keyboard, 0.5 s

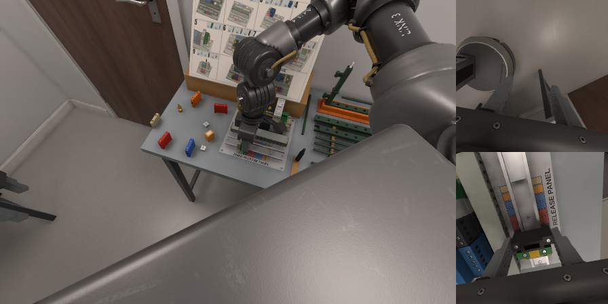R 67 553 350, 0 100 0, -33 0 -94, 59. L -441 415 108, 0 100 -1, -44 1 90, 57. Base. Camera 1390, 0 88 48, 100 0 0

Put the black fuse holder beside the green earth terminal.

R> f9 s1 x13
